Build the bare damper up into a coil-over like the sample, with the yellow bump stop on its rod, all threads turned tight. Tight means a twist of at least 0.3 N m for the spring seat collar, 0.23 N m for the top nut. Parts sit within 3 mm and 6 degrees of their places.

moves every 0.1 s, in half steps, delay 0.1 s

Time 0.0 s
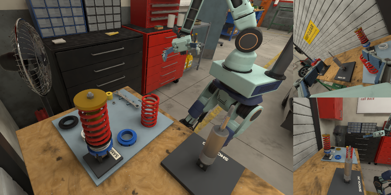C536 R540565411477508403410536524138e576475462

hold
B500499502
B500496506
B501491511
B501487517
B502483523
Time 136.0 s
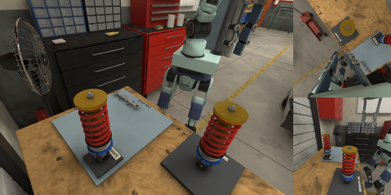C536 R561536353500600500408500460036e581466439

hold
hold
hold
hold
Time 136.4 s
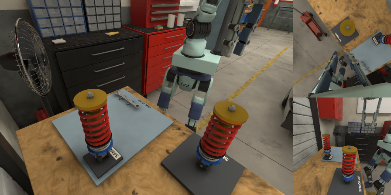C536 R561536353500600500408500460036e581466439

done
